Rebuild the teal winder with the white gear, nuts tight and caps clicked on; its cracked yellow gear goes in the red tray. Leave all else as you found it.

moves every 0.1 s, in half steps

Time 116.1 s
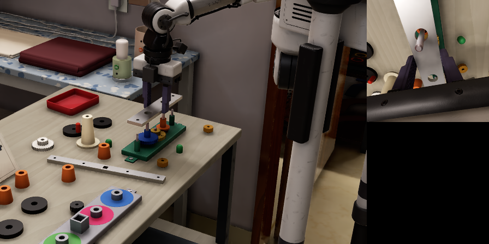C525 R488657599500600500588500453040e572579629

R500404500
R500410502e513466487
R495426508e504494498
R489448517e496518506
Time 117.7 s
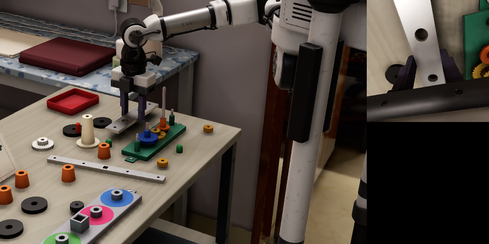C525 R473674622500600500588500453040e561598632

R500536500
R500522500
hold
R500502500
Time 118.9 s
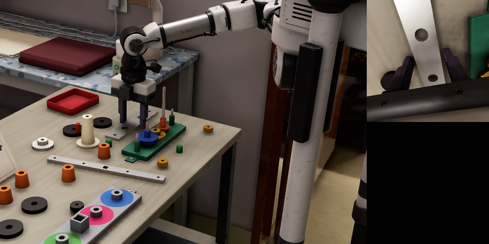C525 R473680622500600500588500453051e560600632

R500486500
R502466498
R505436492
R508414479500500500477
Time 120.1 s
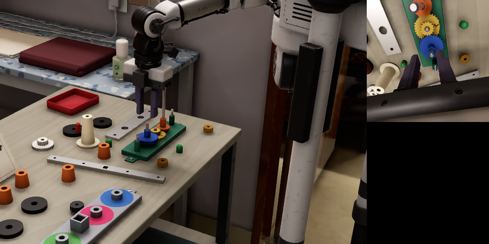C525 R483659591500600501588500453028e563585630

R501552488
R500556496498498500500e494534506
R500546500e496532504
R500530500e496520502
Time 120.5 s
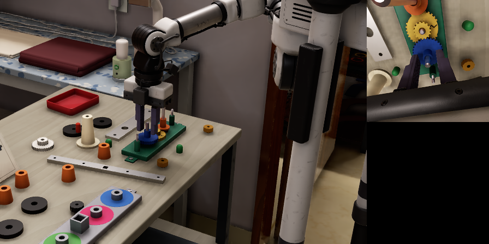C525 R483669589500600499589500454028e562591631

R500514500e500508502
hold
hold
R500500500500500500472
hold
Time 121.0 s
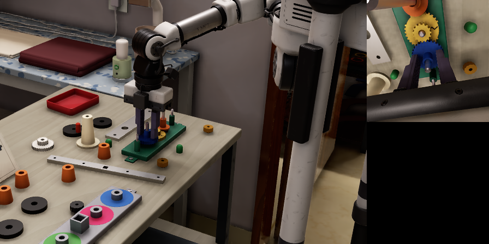C525 R483671590500600499589500454028e561592632

hold
hold
hold
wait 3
R500488500
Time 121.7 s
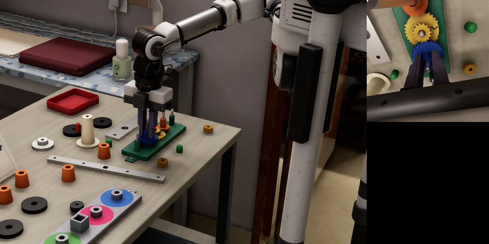C525 R483671589500600499589500454015e561592632

R500472500
R502446500
R502428500
R500426500
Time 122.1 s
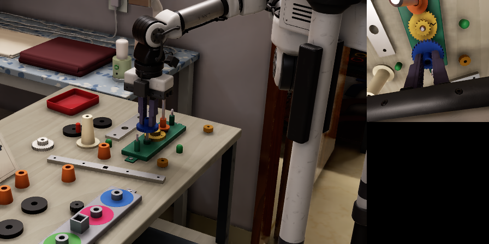C525 R483661589500600499589500454015e563587631

R504436502
R514458505
R529480510502500500500
R554494518
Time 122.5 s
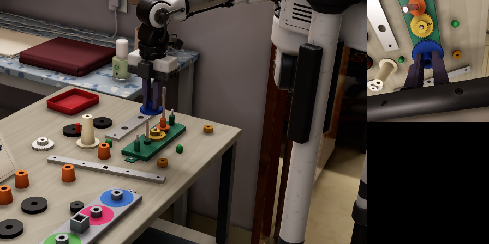C525 R487652590500600500589500454015e568582630

R574500526e590504491
R591504531e613514485
R595512531
R588534527
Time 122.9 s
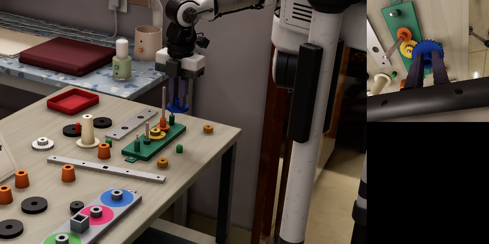C525 R504652596499600500589501454015e590584626

R574556522
R549578516
R527586510
R508578501
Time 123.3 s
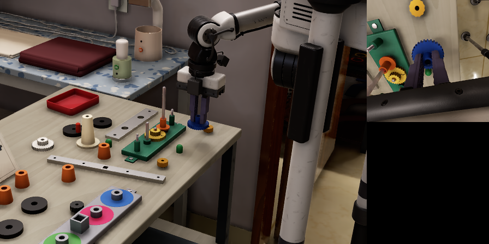C525 R515665600500600500589500454015e602591623

R502558500500500500500
R500538500
R500524500
hold
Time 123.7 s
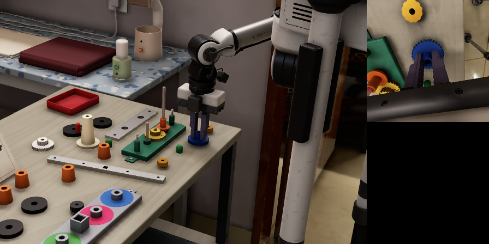C525 R516677600500600500589500454015e601596624

hold
hold
R500500500
R500500500500500500513
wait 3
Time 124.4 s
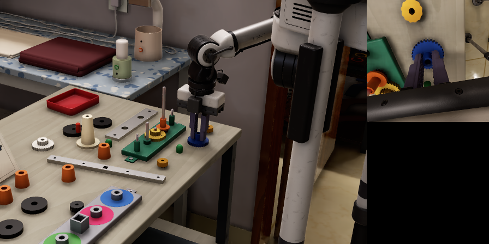C525 R516677600500600500589500454019e600596624

hold
hold
hold
hold
R500488500
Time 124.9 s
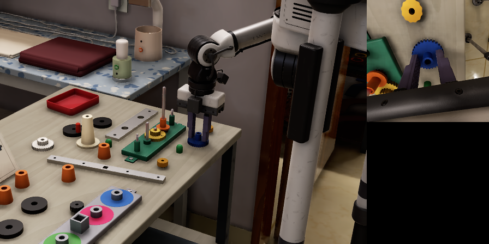C525 R516677600500600500589500454028e600596624

R500470500
R500446500
R500424502
R496408504504500498500e499452490
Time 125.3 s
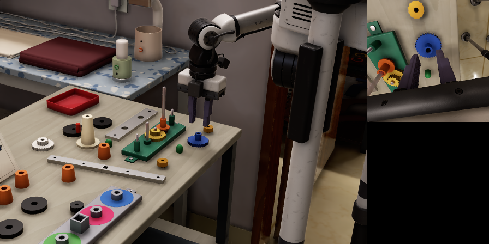C525 R516664600500600500589500454028e602590623

R487402507508500495500e486450497
R471400512513500493500e454434502
R453402518519500488500e424420506
R439418521527500486500e397440516
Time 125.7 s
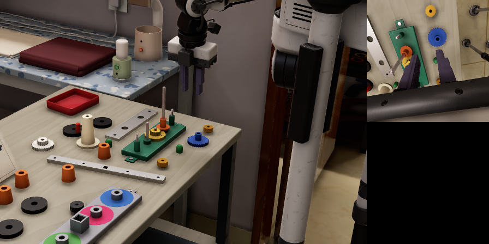C525 R509643603506599511589500454028e594576623

R432438524531502483500e381462520
R434466525531502485500e383468511
R439490521527500486500
R457518515519498490500
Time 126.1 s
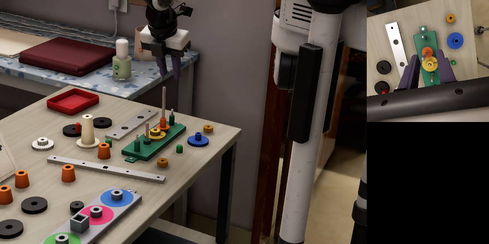C525 R497637607516594529588500453028e570569625

R473542508512500495500
R488570505
R496588500502500500500
R500596498
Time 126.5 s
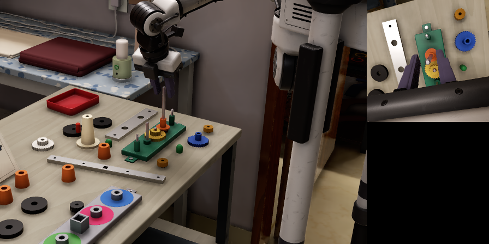C525 R493650608518592534588500453028e561573627

R500594498
R500578498
R500558498
R498540498
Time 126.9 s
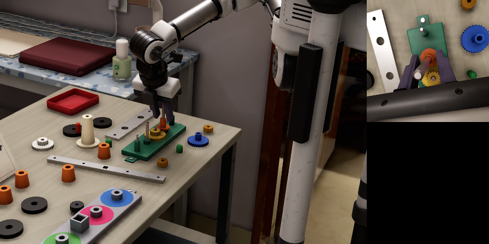C525 R493668608518592535588500453028e556581629

R500526500
R502512500
R500504500
hold
R500500500498500500472
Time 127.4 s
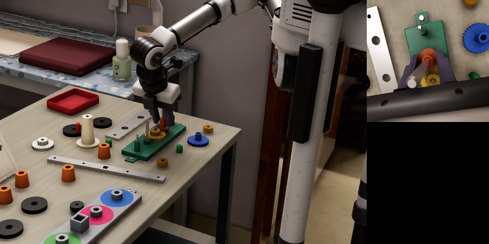C525 R493671608518592535588500453028e556583630

hold
hold
hold
hold
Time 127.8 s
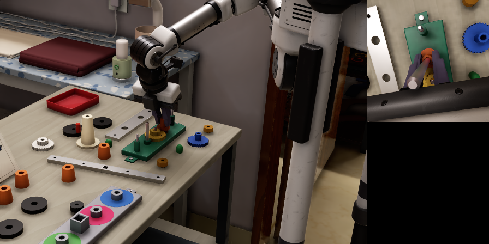C525 R493671608518592534588500453016e556584630

hold
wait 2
R500492500
R500480502
R500464502
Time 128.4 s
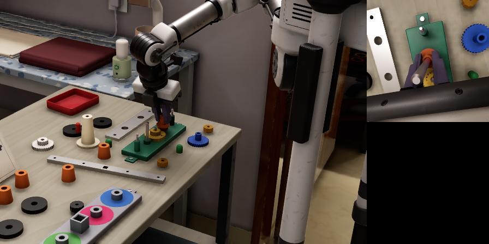C525 R493668608518592534588500453015e557582629

R500452500
R500436500502500500500e515470493
R502426502
R502420502
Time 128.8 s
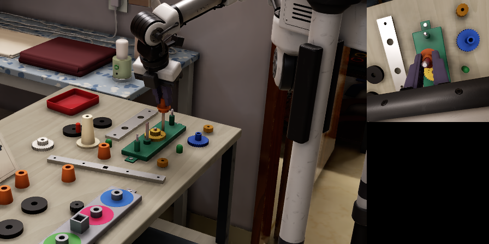C525 R493654608518592534588500453015e560576628

R500418502
R500420502
R500424502
R500434502
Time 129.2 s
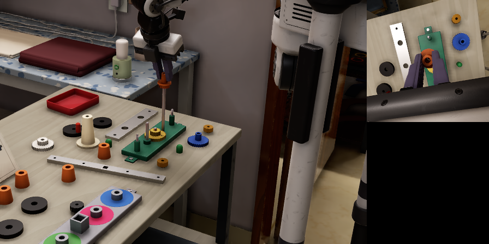C525 R493637608518592534588500453015e564568625

R500448502
R496466504
R491482509
R480498520
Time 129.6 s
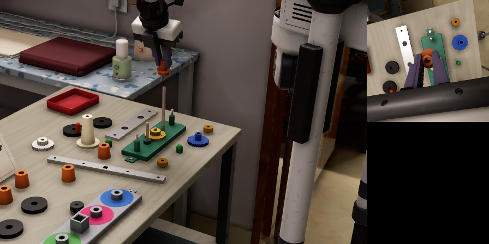C525 R493631609518592534588500453015e565564623

R470514530
R457532542
R448546550e459538515
R442562557
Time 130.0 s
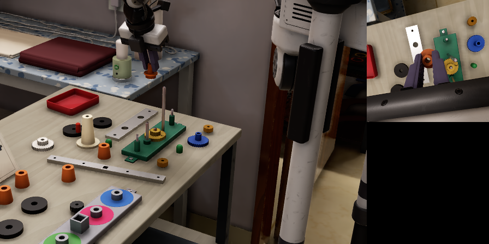C525 R483638618518592534588500453015e559569625

R441574559
R441582559
R440582557
R444584553
